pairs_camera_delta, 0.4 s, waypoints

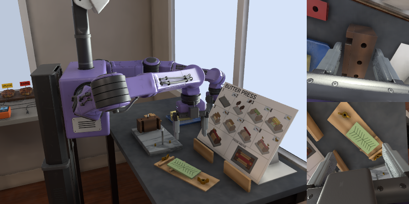R 134 115 1071, 3 94 33, -98 9 -16, 94. L 321 70 1561, 3 94 34, 48 28 -83, 62. Base. Camera 651, -3 -94 -33

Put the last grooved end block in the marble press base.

R: position x=+0 y=+0 z=+0 | L: position x=+0 y=+7 z=+2 rotation rx=+0.0 ry=+0.0 rz=-0.1
